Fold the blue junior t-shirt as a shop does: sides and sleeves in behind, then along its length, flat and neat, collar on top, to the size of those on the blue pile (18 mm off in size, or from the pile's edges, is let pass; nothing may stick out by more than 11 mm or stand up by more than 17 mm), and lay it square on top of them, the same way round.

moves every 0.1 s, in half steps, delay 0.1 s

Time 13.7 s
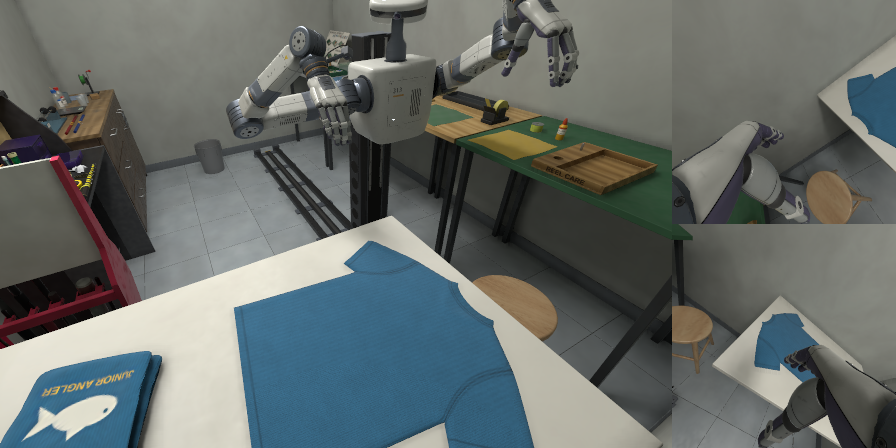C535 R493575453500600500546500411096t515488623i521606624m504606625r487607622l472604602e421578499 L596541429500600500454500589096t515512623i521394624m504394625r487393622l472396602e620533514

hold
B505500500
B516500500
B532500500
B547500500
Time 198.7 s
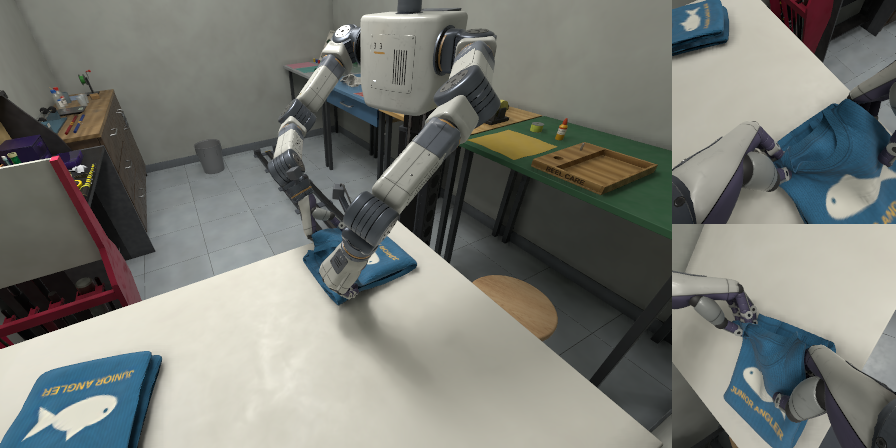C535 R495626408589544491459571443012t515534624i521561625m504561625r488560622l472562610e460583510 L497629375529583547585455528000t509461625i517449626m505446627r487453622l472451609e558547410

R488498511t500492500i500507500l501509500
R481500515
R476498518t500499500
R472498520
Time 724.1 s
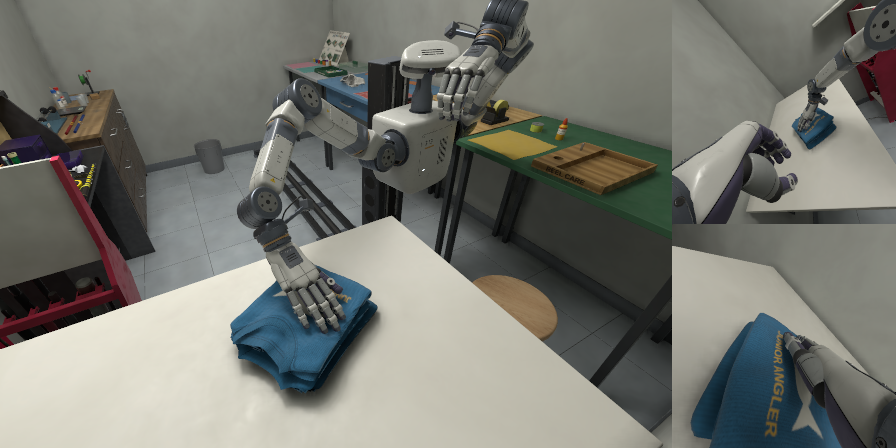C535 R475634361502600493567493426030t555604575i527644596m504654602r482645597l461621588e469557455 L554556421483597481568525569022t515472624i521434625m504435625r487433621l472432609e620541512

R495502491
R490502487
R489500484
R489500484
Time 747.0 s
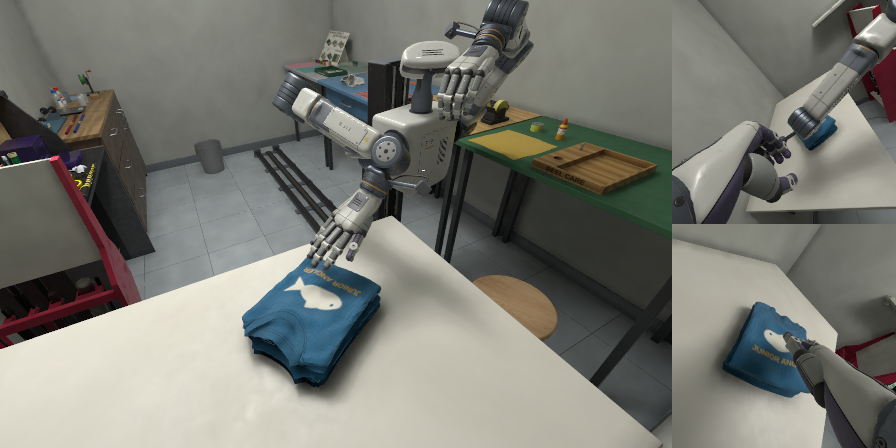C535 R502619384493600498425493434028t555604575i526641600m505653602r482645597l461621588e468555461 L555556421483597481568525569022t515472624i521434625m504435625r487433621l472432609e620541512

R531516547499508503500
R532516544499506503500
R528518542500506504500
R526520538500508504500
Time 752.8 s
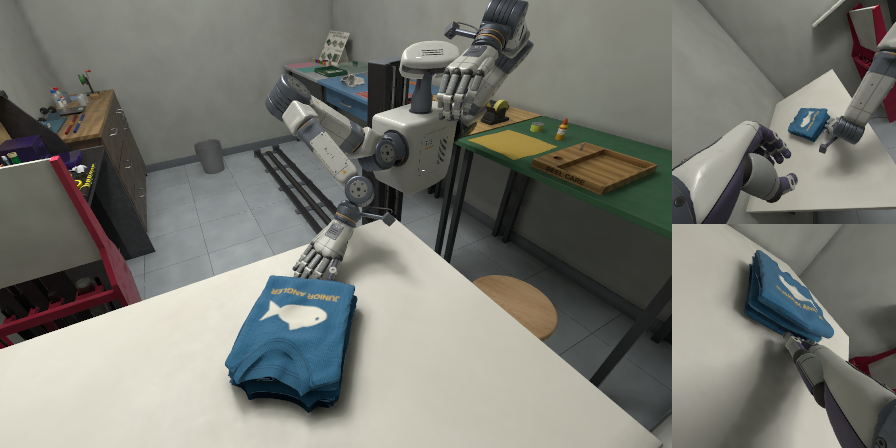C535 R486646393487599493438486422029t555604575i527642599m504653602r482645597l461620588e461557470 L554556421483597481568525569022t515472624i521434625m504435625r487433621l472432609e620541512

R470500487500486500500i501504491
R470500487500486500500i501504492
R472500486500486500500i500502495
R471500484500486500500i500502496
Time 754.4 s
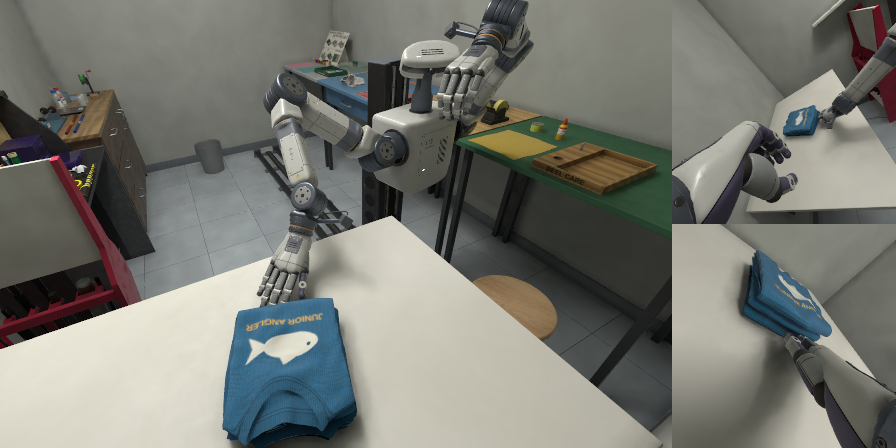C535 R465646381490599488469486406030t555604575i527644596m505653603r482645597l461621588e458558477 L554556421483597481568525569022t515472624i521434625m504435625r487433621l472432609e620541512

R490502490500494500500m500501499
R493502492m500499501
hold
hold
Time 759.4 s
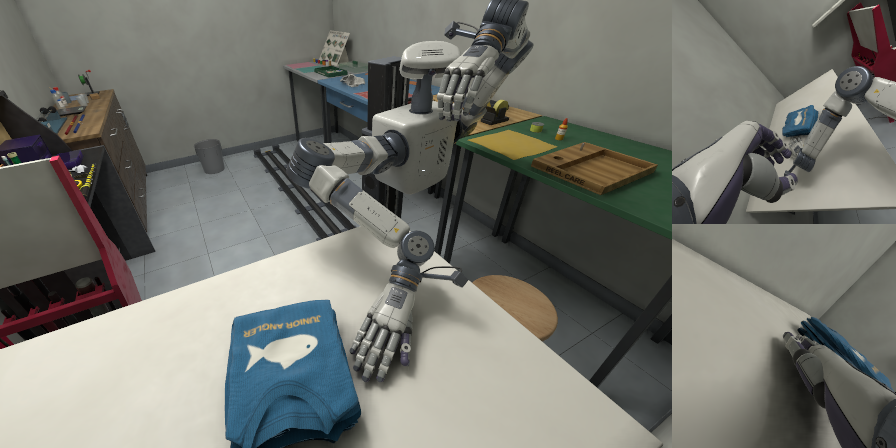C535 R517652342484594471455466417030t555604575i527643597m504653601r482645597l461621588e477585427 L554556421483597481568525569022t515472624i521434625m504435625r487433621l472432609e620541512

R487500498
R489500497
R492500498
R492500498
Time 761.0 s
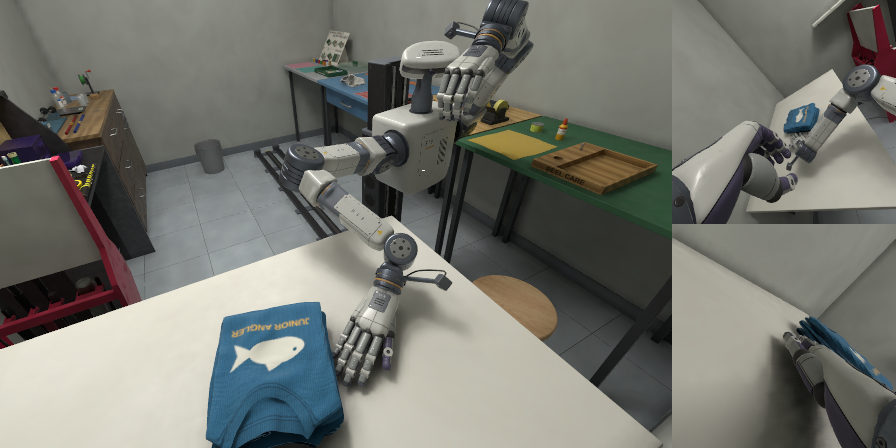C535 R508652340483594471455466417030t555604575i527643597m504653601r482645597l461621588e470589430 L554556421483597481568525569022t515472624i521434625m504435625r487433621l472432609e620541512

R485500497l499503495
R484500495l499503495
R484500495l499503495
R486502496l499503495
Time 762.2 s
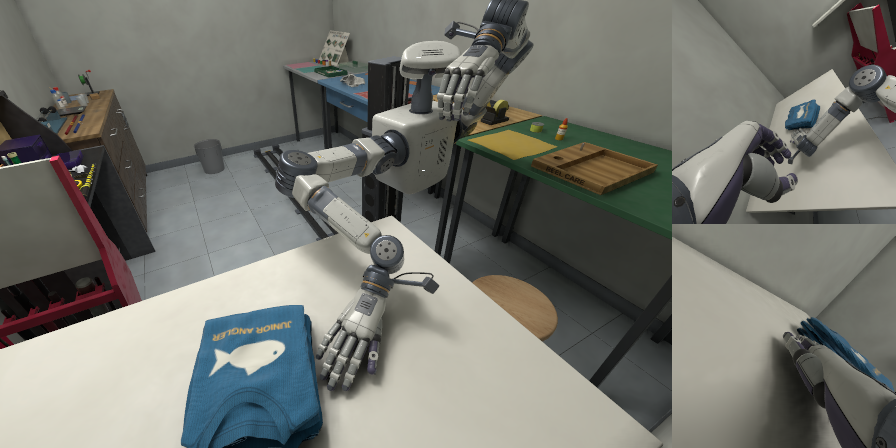C535 R502652338483594471455466417030t555604575i527643597m504653601r482641602l460624581e466594433 L554556421483597481568525569022t515472624i521434625m504435625r487433621l472432609e620541512

Rr500503497
Rr500503496l500500502
Rr500502497l501498504
Rl500499502
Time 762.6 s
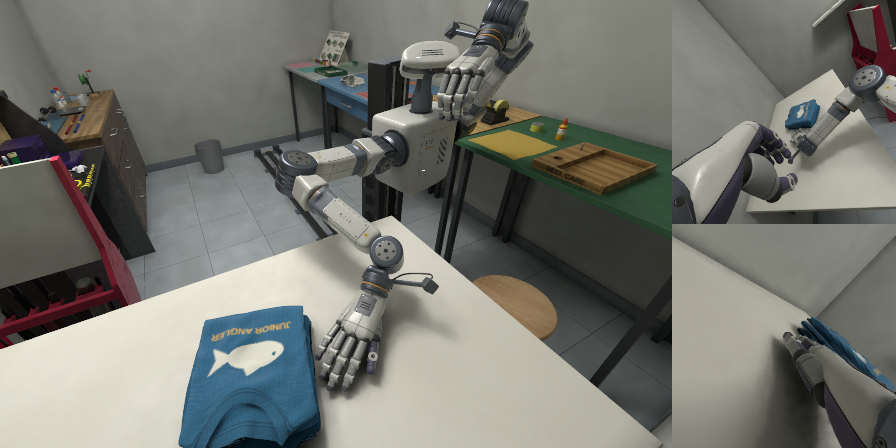C535 R501652338483594471455466417030t555604575i527643597m504653601r482643599l459625582e466594433 L554556421483597481568525569022t515472624i521434625m504435625r487433621l472432609e620541512

Rr500500501l500498503
Rr500500501
Rr499501500
R497500499
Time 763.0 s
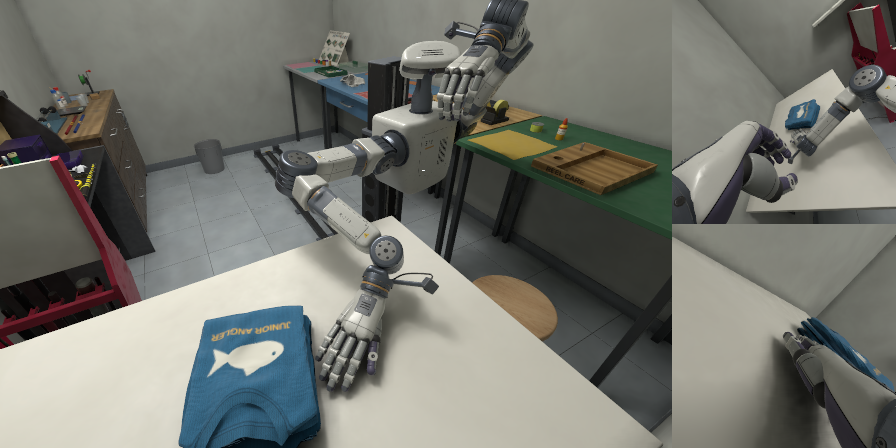C535 R502652338483594471455466417030t555604575i527643597m504653601r483644598l460623585e466594433 L554556421483597481568525569022t515472624i521434625m504435625r487433621l472432609e620541512

R493500499r499499500
R490500499r500501498
R486500496500498500500r500500499
R484500495r499500500e489510509
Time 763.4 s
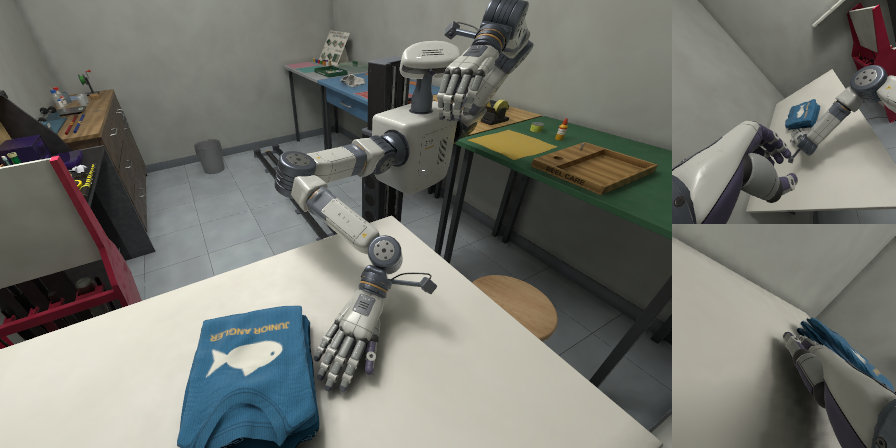C535 R500652338483594471455466417030t555604575i527643597m504653601r483645597l460623585e465595433 L554556421483597481568525569022t515472624i521434625m504435625r487433621l472432609e620541512

R481500495r500499501e489512509
R482500496
R482502496l500501500
R481502495
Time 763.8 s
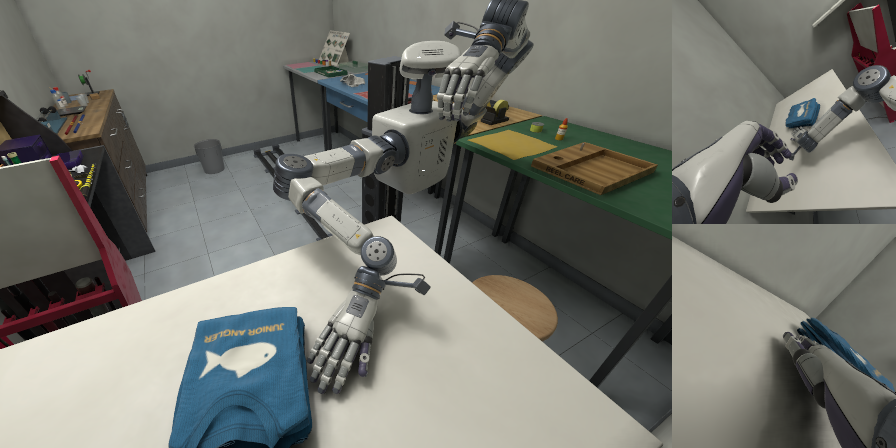C535 R497652337483594470456466417030t555604575i527643597m504653601r483645597l460622586e463597434 L555556421483597481568525569022t515472624i521434625m504435625r487433621l472432609e620541512

R479502496
R481500495l500501499
R482500496
R482500496l499500500
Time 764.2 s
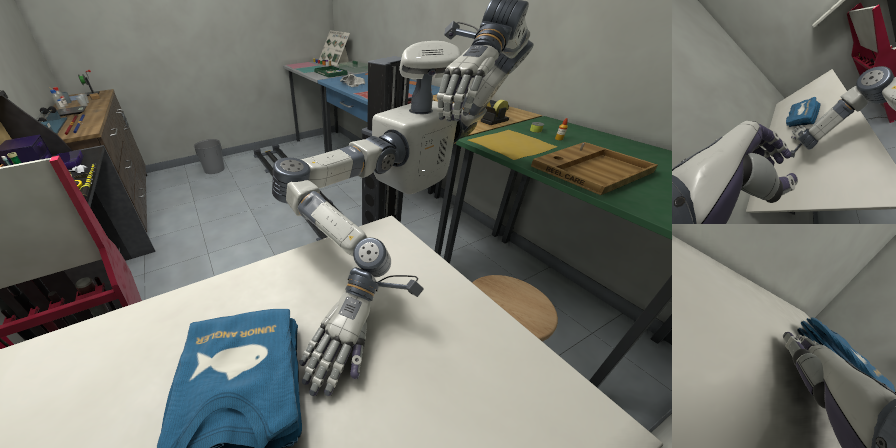C535 R494652336483594470456466417030t555604575i527643597m504653601r483645597l461623585e461600436 L554556421483597481568525569022t515472624i521434625m504435625r487433621l472432609e620541512

R482500496499498498500l499500499
R481500495
R481500495
R481500495
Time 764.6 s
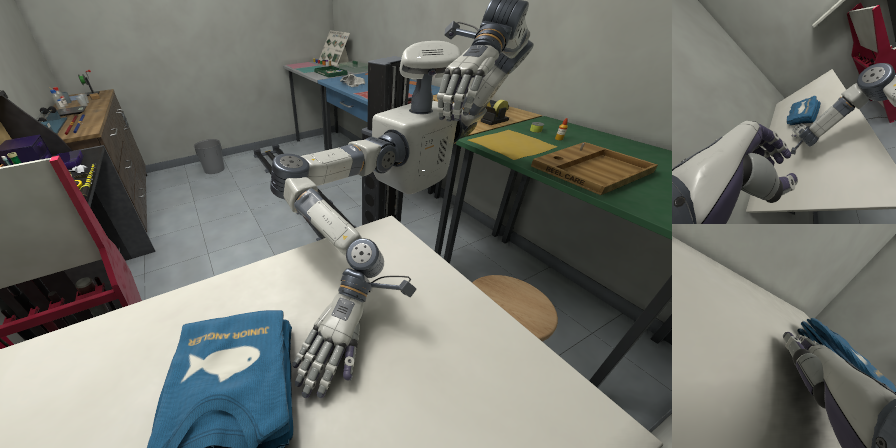C535 R490652335484594470457466417030t555604575i527643597m504653601r483645597l461622586e461598437 L555556421483597481568525569022t515472624i521434625m504435625r487433621l472432609e620541512

R481502495l498501498
R479502496
R481502495l498501497
R481502495l498501497
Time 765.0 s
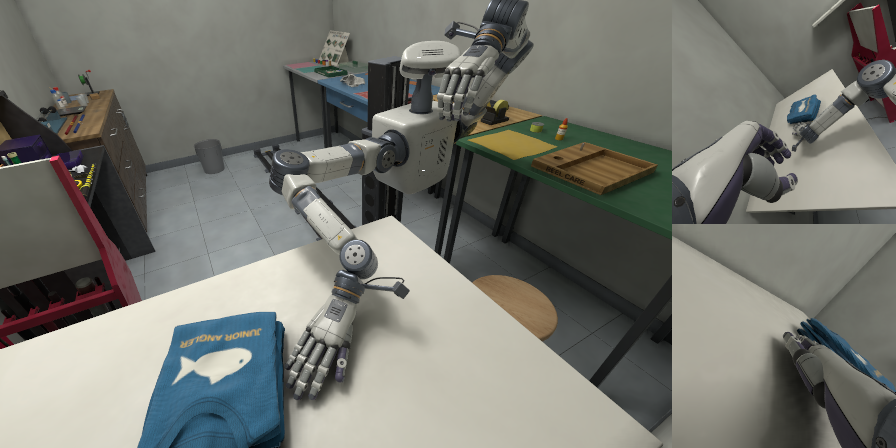C535 R487652334484594470457466417030t555604575i527643597m504653601r483645597l461622587e461596438 L555556421483597481568525569022t515472624i521434625m504435625r487433621l472432609e620541512

R481502495l498501496
R481502495500498500500l498502495
R481500495l498502495
R482500496l498503495
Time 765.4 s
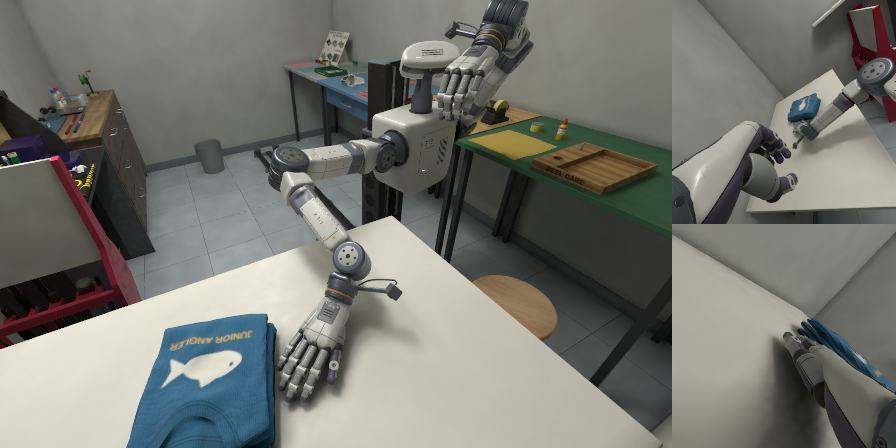C535 R483652334484594470457466416030t555604575i527643597m504653601r483645597l460623584e461594438 L554556421483597481568525569022t515472624i521434625m504435625r487433621l472432609e620541512

R482498496l499501498
R482500496
R481500495l500500501
R481500495r499500501
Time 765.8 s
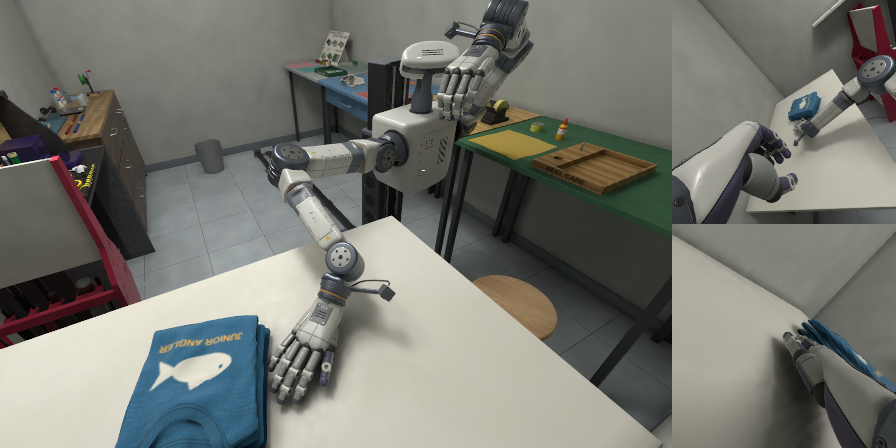C535 R480652333484594470457466416030t555604575i527643597m504653601r483645597l459624581e460592439 L554556421483597481568525569022t515472624i521434625m504435625r487433621l472432609e620541512

R481500495l501500501
R482500496l501499501
R482500496r500501499l501499501
R484500495l500499502
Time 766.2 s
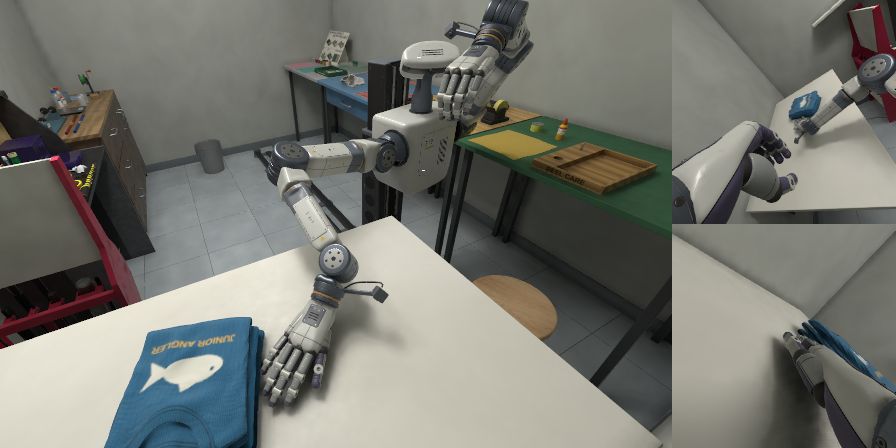C535 R477652332484594470458465416030t555604575i527643597m504653601r483645598l460624583e460591440 L554556421483597481568525569022t515472624i521434625m504435625r487433621l472432609e620541512

R486502496
R489502497502498499500r499500499
R490502499r499501498l499500500
Rr499500499l500499501
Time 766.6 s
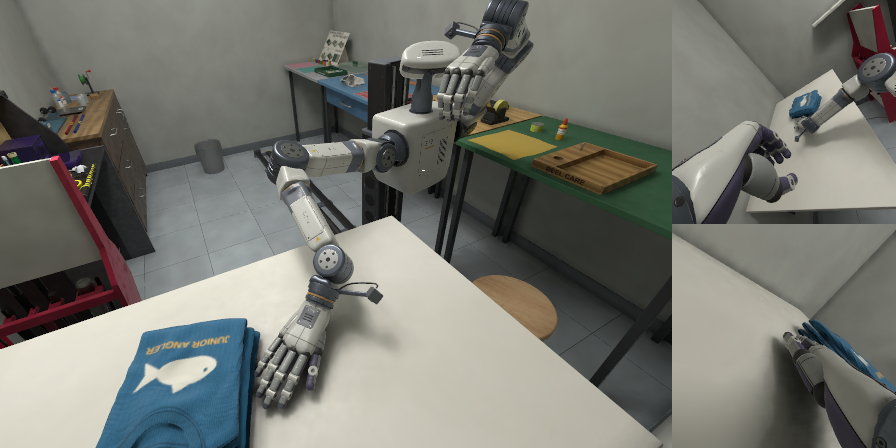C535 R474652331484594470458466416030t555604575i527643597m504653601r483645597l460624583e460591440 L555556421483597481568525569022t515472624i521434625m504435625r487433621l472432609e620541512

R497502499499500498500r499500500
Rr500499501
Rl499499502
hold
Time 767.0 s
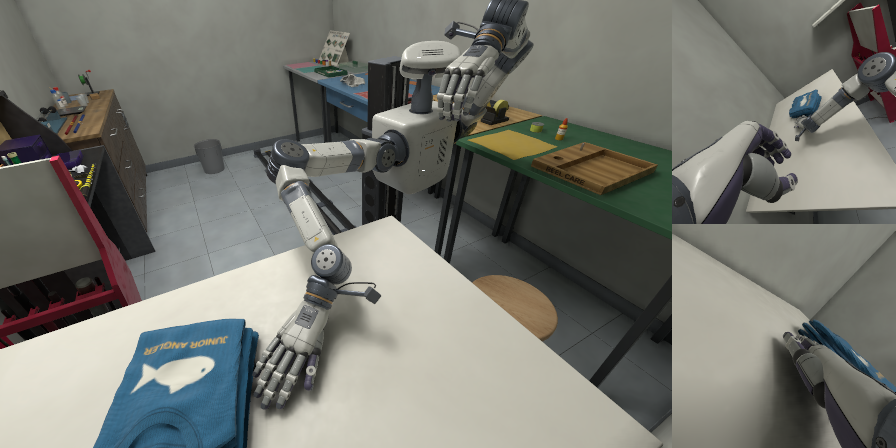C535 R474652331484594469458466416030t555604575i527643597m504653601r482645597l460624583e460590440 L554556421483597481568525569022t515472624i521434625m504435625r487433621l472432609e620541512

R502502499l499498502
R504502500
R507502501
R510502501l500498502
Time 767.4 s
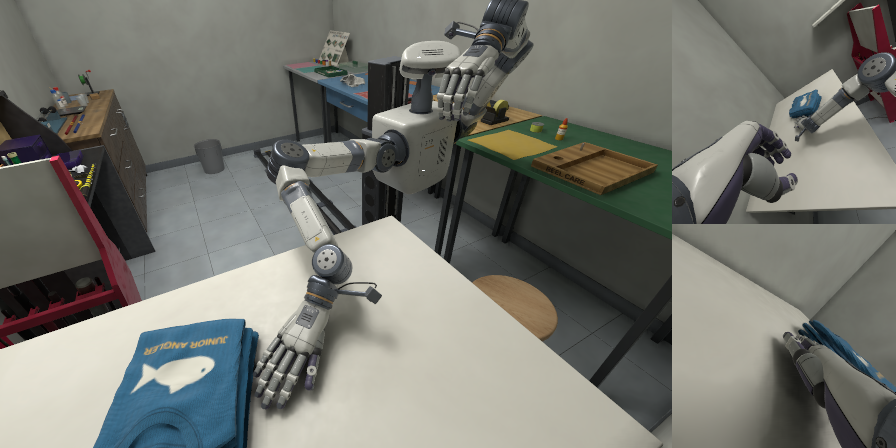C535 R474652331484594469458466416030t555604575i527643597m504653601r482645597l460623584e460590440 L554556421483597481568525569022t515472624i521434625m504435625r487433621l472432609e620541512

R513500502l500498503
R513498502l500500501
R513498502l500501499
R513500502
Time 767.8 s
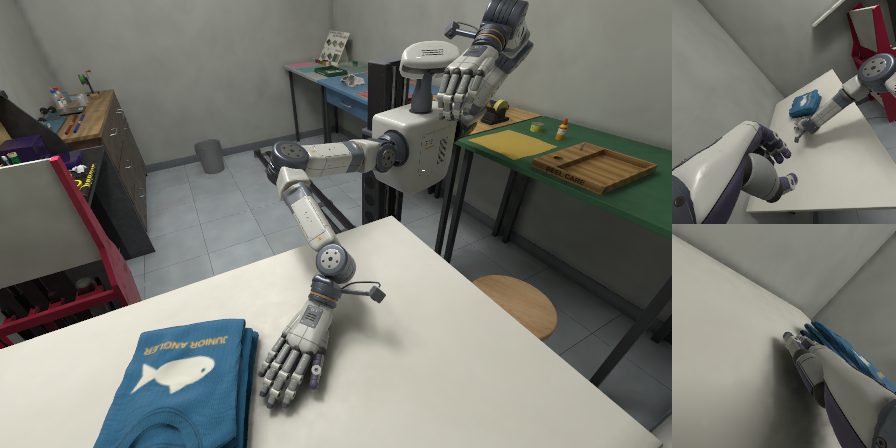C535 R476652332484594470458466416030t555604575i527643597m504653601r482645597l460622586e460591440 L554556421483597481568525569022t515472624i521434625m504435625r487433621l472432609e620541512

R513500502
R510500501
hold
R503500501
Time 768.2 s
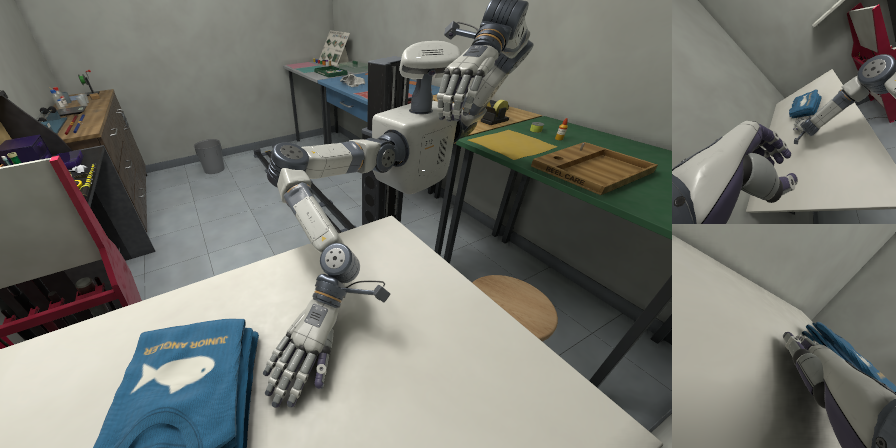C535 R478652332485594470458466416030t555604575i527643597m504653601r483645597l460623585e460592440 L554556421483597481568525569022t515472624i521434625m504435625r487433621l472432609e620541512

hold
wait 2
R505486504498504501500
R510470510496508505500
R514454517492510507500e505472504
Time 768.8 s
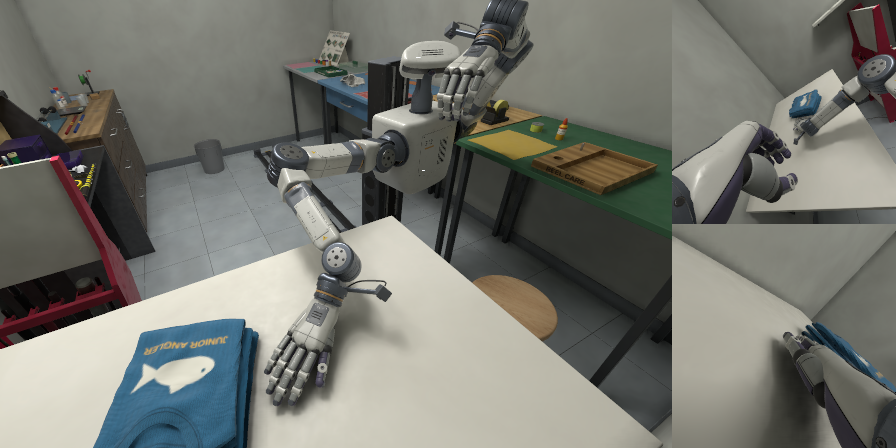C535 R479651332484594469457465417030t555604575i527643597m504653601r482645597l460623585e460592440 L554556421483597481568525569022t515472624i521434625m504435625r487433621l472432609e620541512

R513450523490512508500
R506448524489516509500
R501448522490518510500
R491448521488518511500
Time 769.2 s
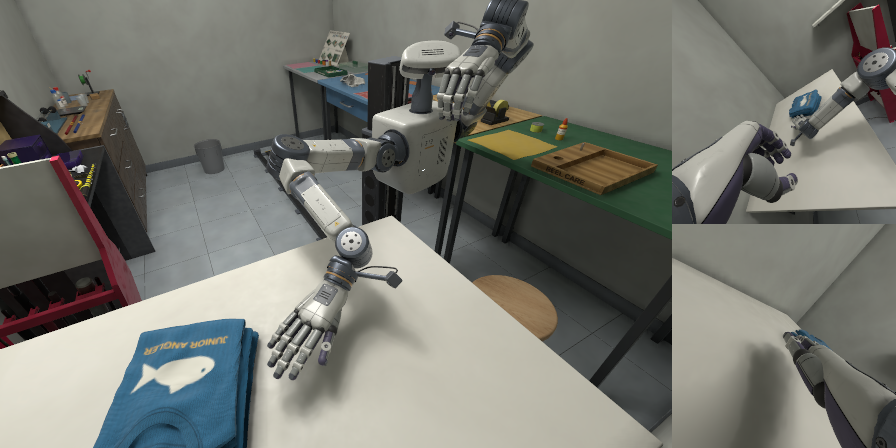C535 R481641336476591465452458423030t555604575i527643597m504653601r482645597l460623585e461587441 L554556421483597481568525569022t515472624i521434625m504435625r487433621l472432609e620541512

R484448520486520512500
R476450523484522513500
R471452521484522513500e507474505
R461458520485522515500e507472508
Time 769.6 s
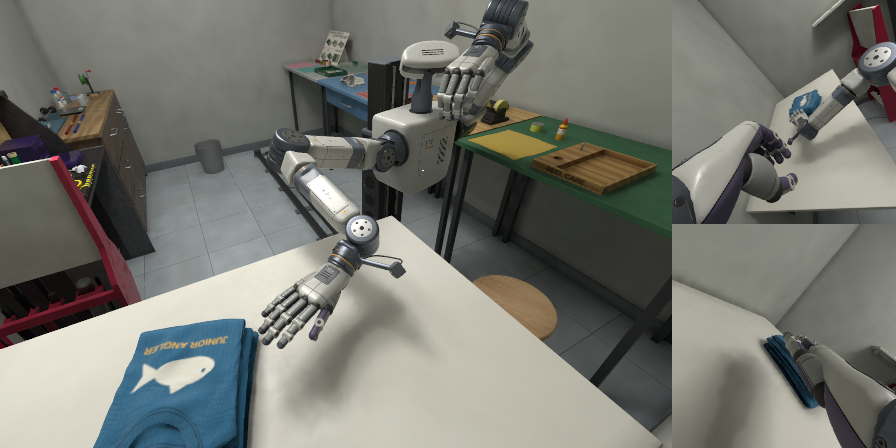C535 R477631340464585461446447435030t555604575i527643597m504653601r482645597l460623585e461583442 L554556421483597481568525569022t515472624i521434625m504435625r487433621l472432609e620541512

R454462516487522514500e506478506
R451466516486522512500e503484505
R450470514486522512500e503488505
R451476511486520512500e502490503
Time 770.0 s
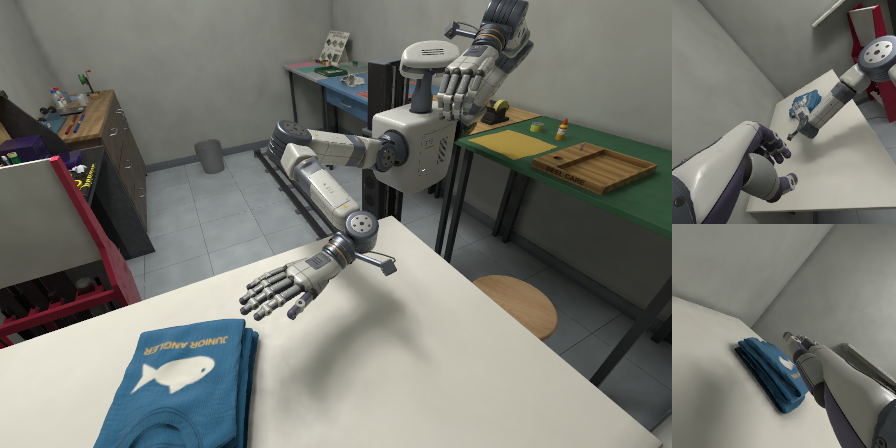C535 R468624343452577459443437448030t555604575i527643597m504653601r482645597l460623585e462578443 L554556421483597481568525569022t515472624i521434625m504435625r487433621l472432609e620541512

R456484508490516510500
R471490505494510506500
hold
hold
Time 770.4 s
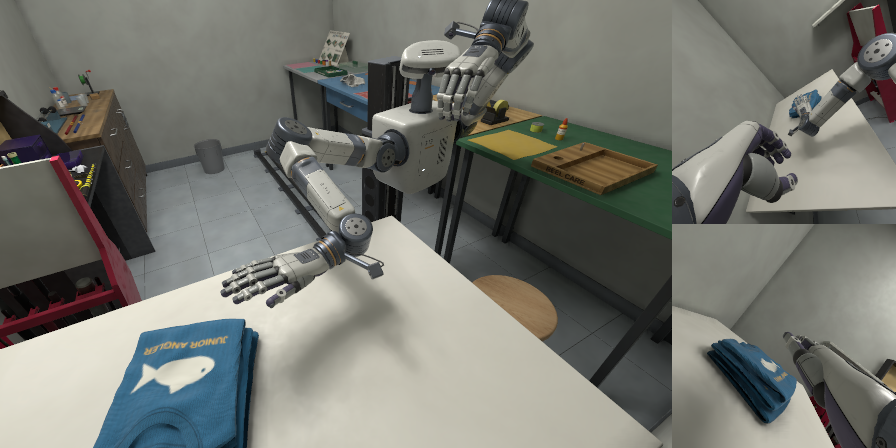C535 R461621345444572459442431457030t555604575i527643597m504653601r482645597l460623585e462577444 L554556421483597481568525569022t515472624i521434625m504435625r487433621l472432609e620541512

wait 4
R501502497
hold
hold
R500500500
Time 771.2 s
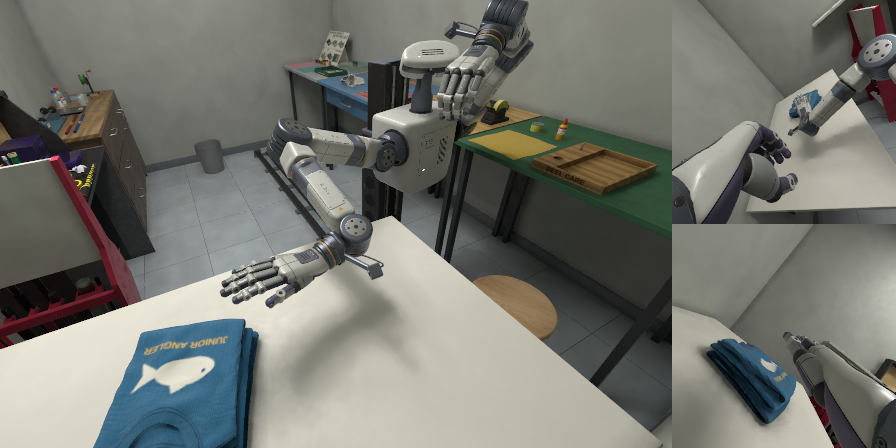C535 R461621345444572460442431457030t555604575i527643597m504653601r482645597l460623585e463577444 L554556421483597481568525569022t515472624i521434625m504435625r487433621l472432609e620541512

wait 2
Rt511492504i499495505m500498503
Rt523467520i497484515m500487512r501495506l501499502
Rt514437538i496476520m500475518r502487512l503497504
Rt481414545i495469521m500463518r504472520l507491510
Rt442412531i497478513m500465512r504468519l510485514
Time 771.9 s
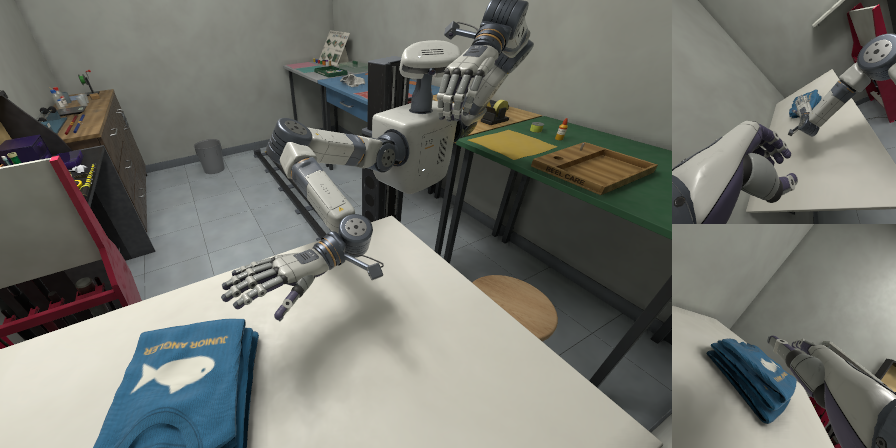C535 R461621345444572459442431457044t576576592i524630610m504641613r483640603l461622587e462577444 L554556421483597481568525569022t515472624i521434625m504435625r487433621l472432609e620541512

Rt445442514i498486507r503476512
Rt465469499l505493506
Rt487489497l502495504
Rt495495499
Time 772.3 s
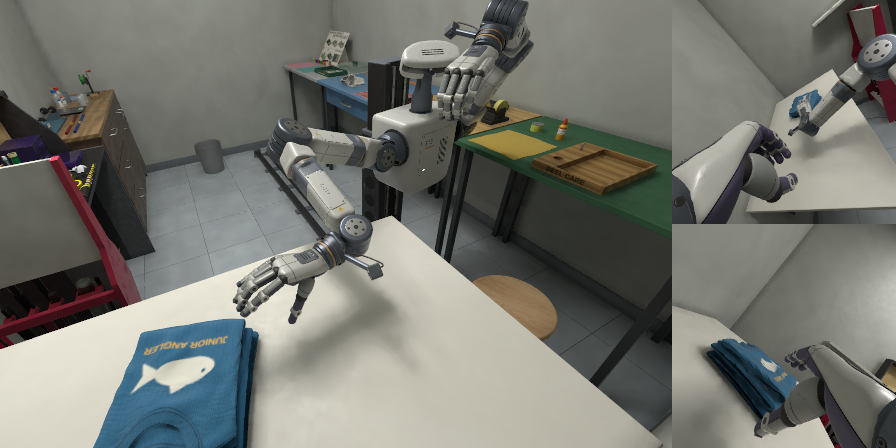C535 R461621345444572459442431457096t520493625i521607624m504607625r487608621l470607600e462577444 L554556421483597481568525569022t515472624i521434625m504435625r487433621l472432609e620541512

Rr500499500
Rl501500500
Rt499502501i500498501m500499501r500498500l501500500
R499500498
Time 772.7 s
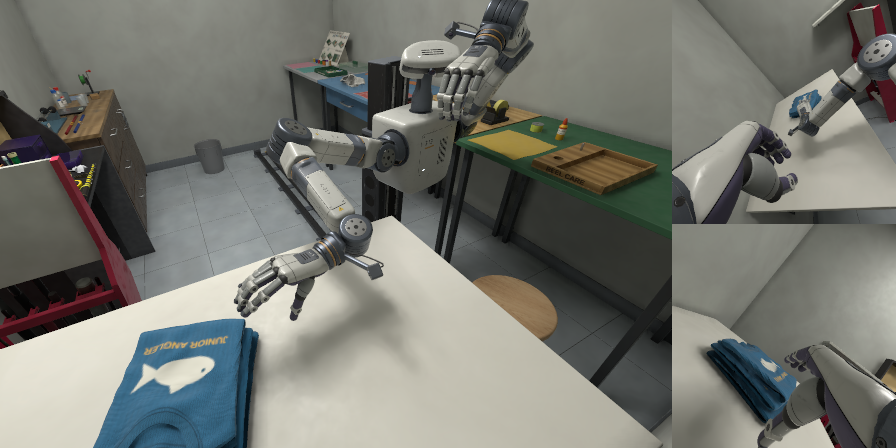C535 R461621345444572459442431457096t515487623i521606624m504606625r487607622l472603603e462577444 L554556421483597481568525569022t515472624i521434625m504435625r487433621l472432609e620541512

R494500494501502497500t500503501i500497501m500497500r500497500l500499501
R492500490503504496500
R490500487503504496500t500504501i500497501r500498500l500499501
R490500487503504496500t500504501i500497501r500497500l500498501
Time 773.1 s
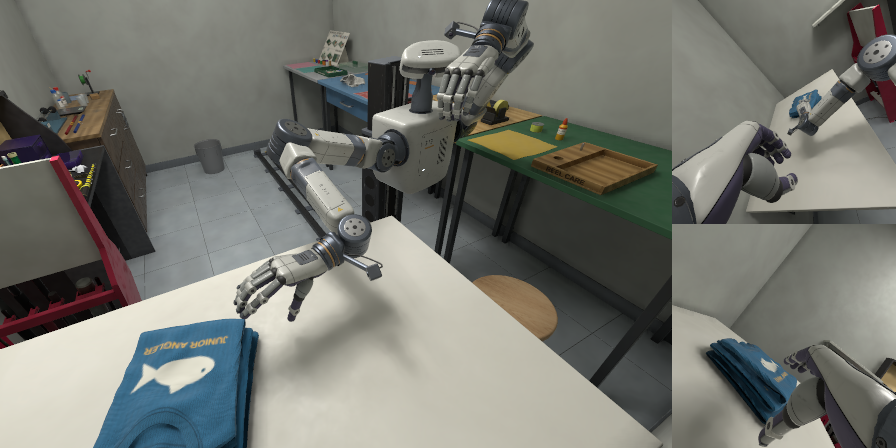C535 R460621344444573460441432458096t515490624i521603625m504604625r488604622l472603603e462578443 L554556421483597481568525569022t515472624i521434625m504435625r487433621l472432609e620541512

R488500486504504495500t500501500i500498500m500498500r500499500l500499501
R487500484504506495500t500501500i500499500m500499500r500496500l500497501
R488500482503506494500t500499500i500501500m500498501r500499500l500499501
R488500482503506494500t500504500i500496500m500494500r500495500
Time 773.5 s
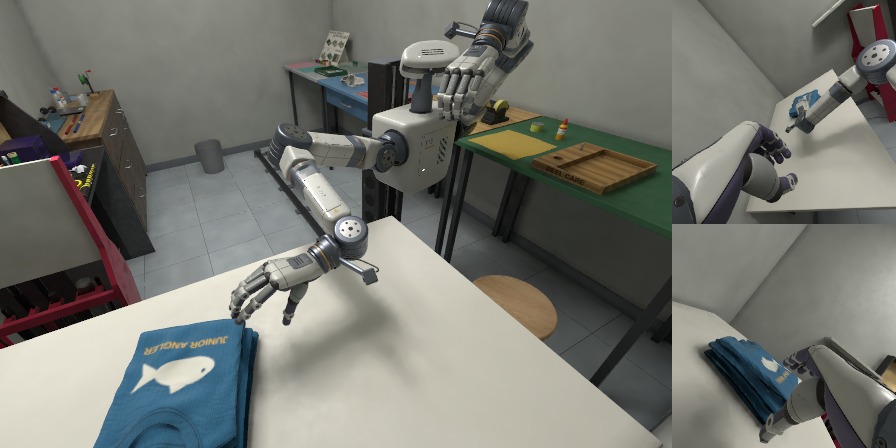C535 R458621341445575464438434458094t515493624i521600626m504602625r488601622l472600605e463580441 L554556421483597481568525569022t515472624i521434625m504435625r487433621l472432609e620541512

R488498482505506493500m500495500r500495500l500498501
R488498482505506493500m500496500l500495502
R489500481505506493500t500503499i500497499m500495500r500495500l500498501
R488500479505506493500t500505500i500496500m500495500r500495500l500495502
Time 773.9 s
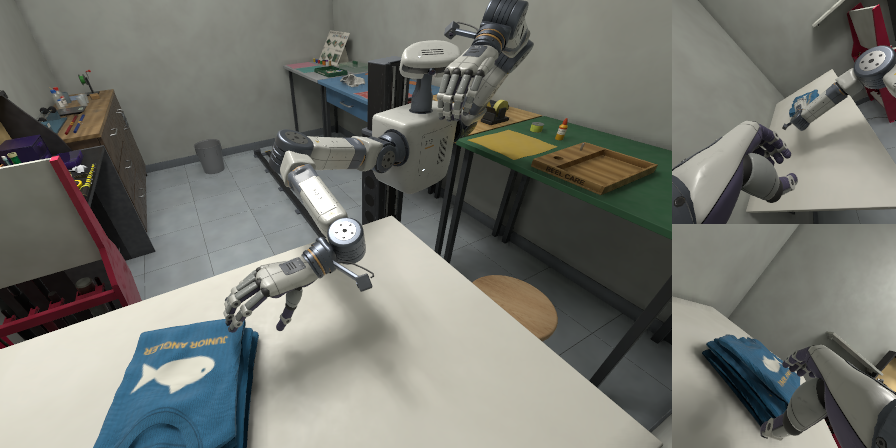C535 R456621338448579468433439458085t515497624i521596626m504597625r488596622l472597606e464583439 L554556421483597481568525569022t515472624i521434625m504435625r487433621l472432609e620541512

R488500479504506491500t500506500i500496500m500495500r500495500l500495502
R487500480504506491500t499506500i500495500m500495500r500495500
R489502481504506491500t500506500m500495500r500495500l500495501
R489502481504506491500t500506500i500496500m500495500
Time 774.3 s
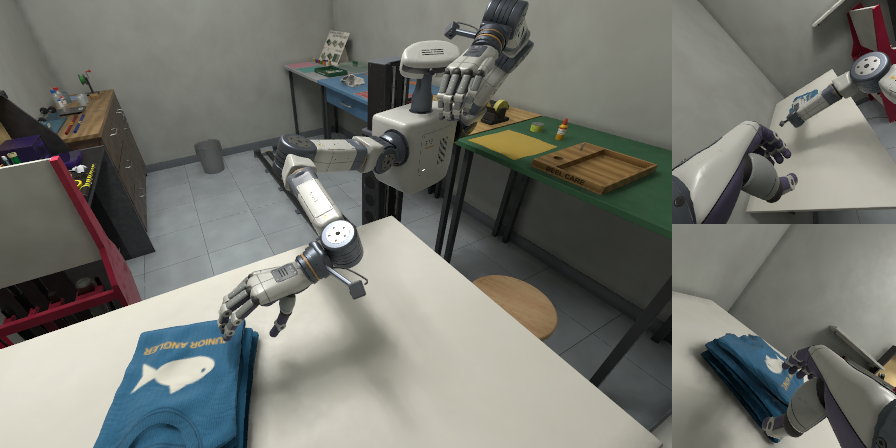C535 R454621334451583473428444459074t515503624i521591625m504591625r488590622l472591608e466584436 L554556421483597481568525569022t515472624i521434625m504435625r487433621l472432609e620541512

R491502480504506491500t500502500i500499500m499500500r500496500l500496501
R491502480504504491500t500506500i500496500m500499500r500497500
R491504480504504491500i500495500m500495500r500496500l500496500
R492506482504506491500m500495500
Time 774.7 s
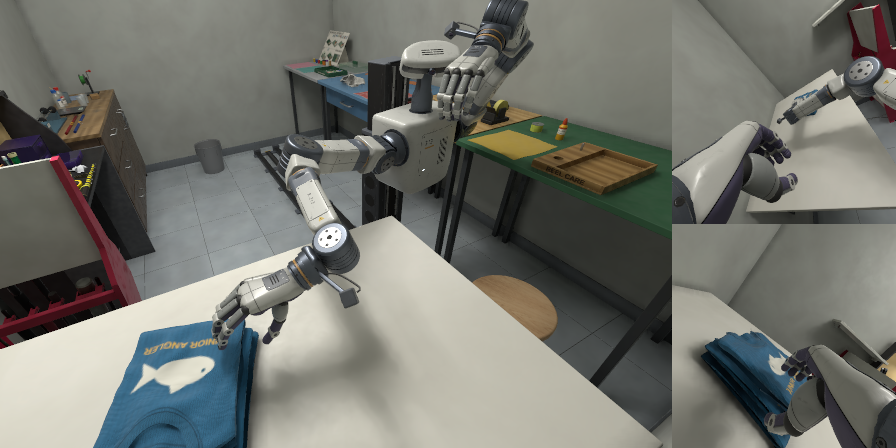C535 R452622331455586477423450461065t515508624i521588625m504588625r488585622l472587609e470584432 L554556421483597481568525569022t515472624i521434625m504435625r487433621l472432609e620541512

R493508483504506491500t500504500i500495500m500495500r500496500l500497500
R493506483504504491500t500501500i500499500m499500500
R493506483504504491500t500505500i500497500m500499500r500497500l500497500
R494506485505504493500t500499500i501500500m500499500l500498500
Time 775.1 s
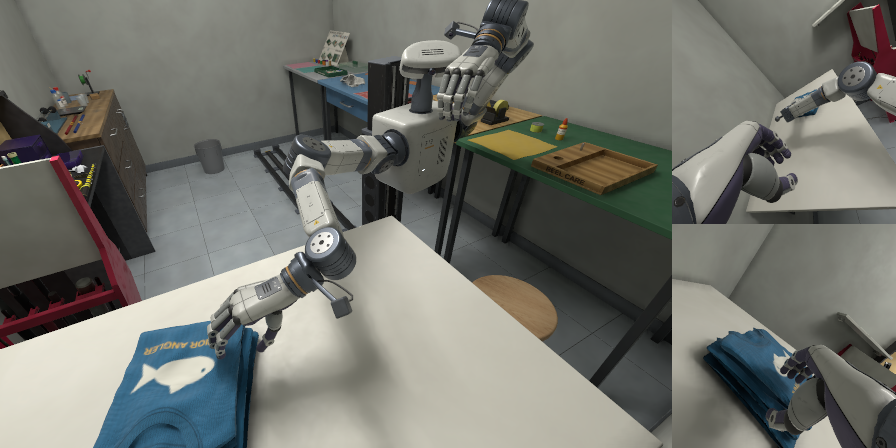C535 R451623328460590481419456462054t515513624i521582625m504583625r488581622l472583609e475583429 L554556421483597481568525569022t515472624i521434625m504435625r487433621l472432609e620541512

R497506486503504494500t500504500i500497500m500498500r500498500l500498500
R498506488503504494500t500502500i500496500m500495500
R499504489502502495500t500504500i500498500m500499500
R499504494502502495500t499500500i500499500m500499500
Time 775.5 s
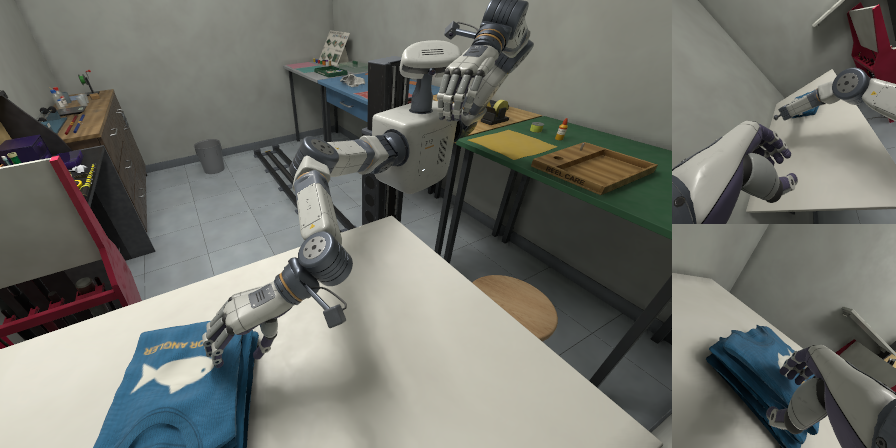C535 R450624325464592485416461463049t515516624i521580625m504581625r488579622l472580609e479583425 L554556421483597481568525569022t515472624i521434625m504435625r487433621l472432609e620541512

Rt500502500i500498500m500499500
R499500498500500500500t500499500i500499500
Rt500503500i500498500
R500500500t500499500i500499500m500498500
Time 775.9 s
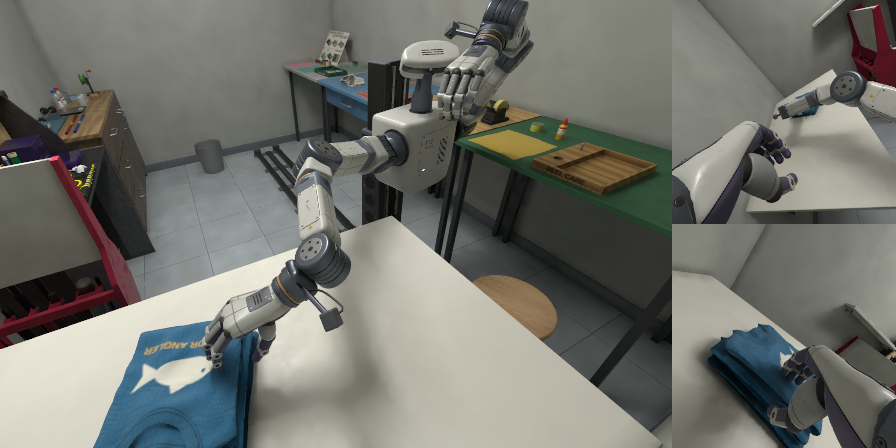C535 R450625324466593485415463464046t515517624i521577625m504579625r488578622l472580609e481584424 L554556421483597481568525569022t515472624i521434625m504435625r487433621l472432609e620541512

R498502501i500499500m500499500
R498504501i500501500
R497506499i500501500
R497510499
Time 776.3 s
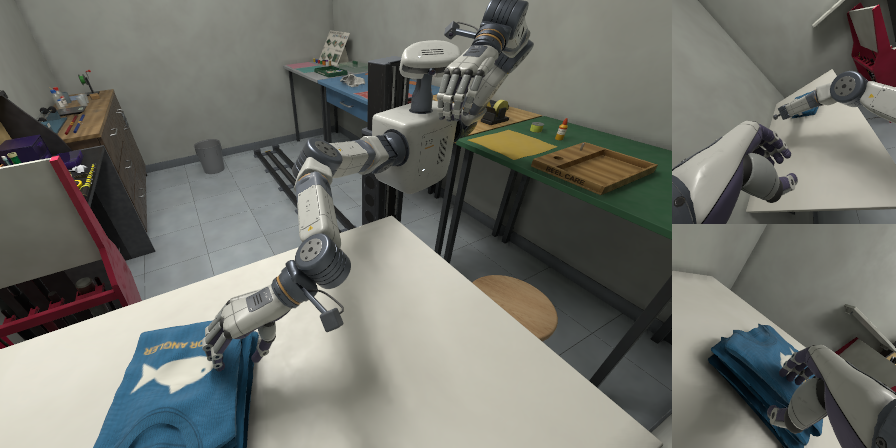C535 R450625324465593485415462463046t515517624i521577625m504577625r488578622l472580609e481584424 L554556421483597481568525569022t515472624i521434625m504435625r487433621l472432609e620541512

R497512499
R498512501
R498512501
R497512499
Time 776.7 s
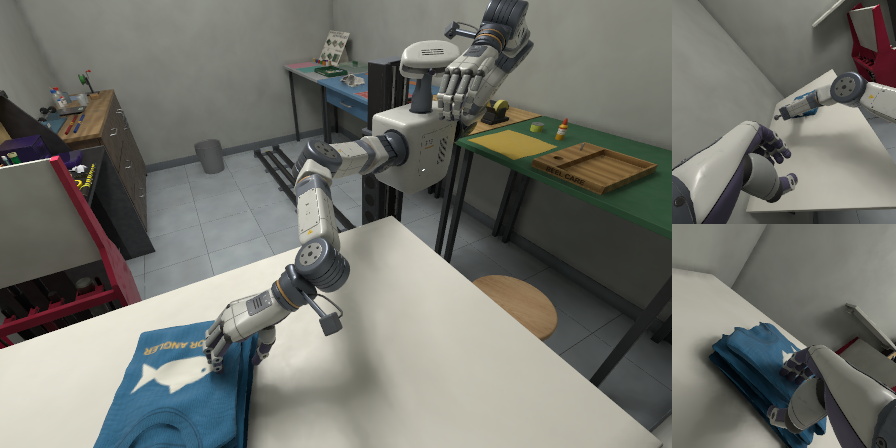C535 R449627324465593485415462463046t515517624i521577625m504577625r488578622l472580609e481585424 L554556421483597481568525569022t515472624i521434625m504435625r487433621l472432609e620541512

R497510499
R497510499
R497508499
hold
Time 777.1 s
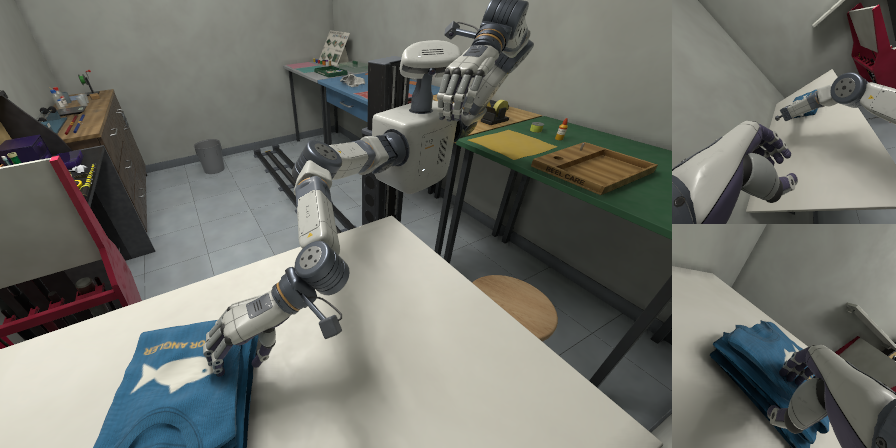C535 R449629324465593485415462463046t515517624i521577625m504577625r488578622l472580609e480585424 L555556421483597481568525569022t515472624i521434625m504435625r487433621l472432609e620541512

R497506499
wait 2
R498506501500500500500t500501500i500498500m500499500r500498500l500498500
R498506501499500503500t500504500r500494500l500494500
Rt501508499i500496500m500498500
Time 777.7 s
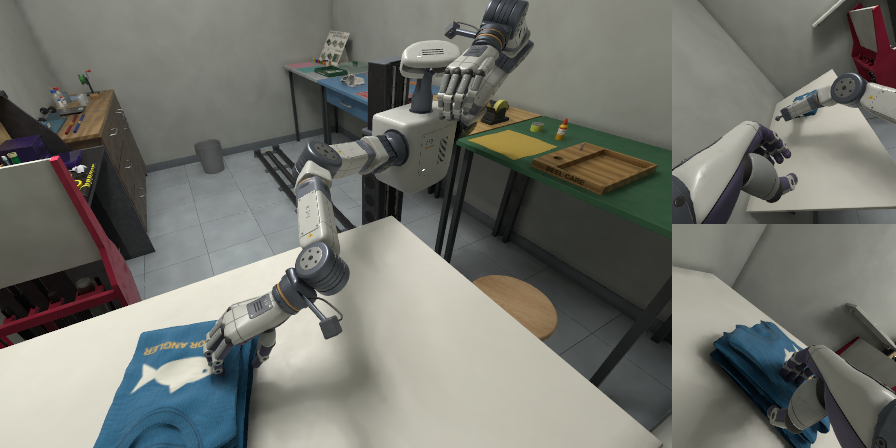C535 R449629324465592485415461463045t515517624i521577625m504577625r488577622l472579609e480585424 L555556421483597481568525569022t515472624i521434625m504435625r487433621l472432609e620541512

Rr500495500l500495500
R500506500500502500500t500507499i500496499m500498500
R501506502499502503500t500507499r500498500
R501504502499500503500i500496499m500497499
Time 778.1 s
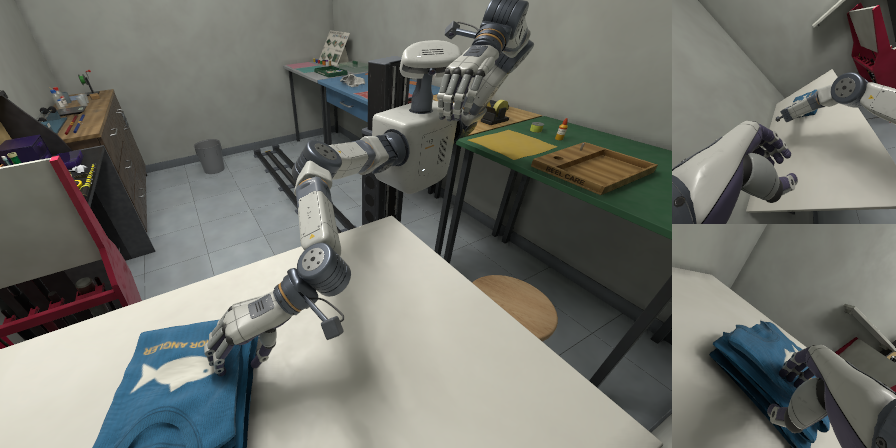C535 R449629324463592484416460464042t515519624i521575625m504577625r488572622l472573609e480585424 L555556421483597481567525569022t515472624i521434625m504435625r487433621l472432609e620541512

Ri500497500m500497500
Ri500497500l500499500
Rm500498500r500498500
Rt499499500i500500501m500500501r500504500l500504500
Rr499505500
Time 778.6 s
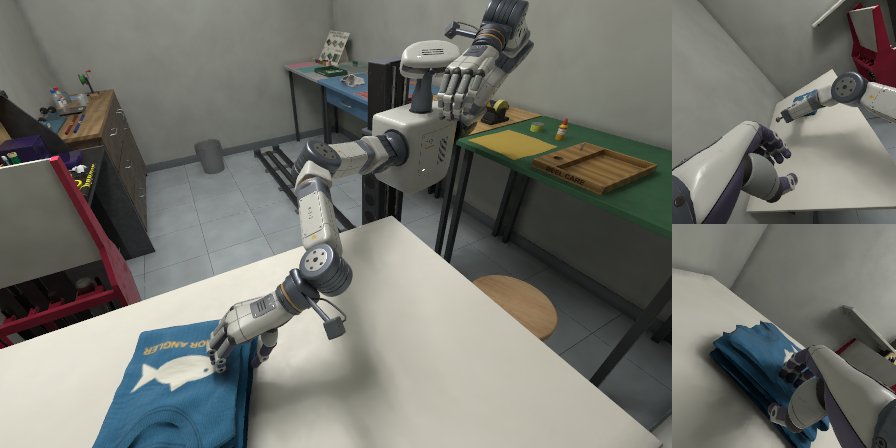C535 R449629324462591484416459464040t515520624i521574625m504575625r488571622l472573609e480585424 L555556421483597481568525569022t515472624i521434625m504435625r487433621l472432609e620541512

Rt499499501r499506499
Rm500499500r500502500
Ri500500499r500499500
R499496498m500499499
R500488500
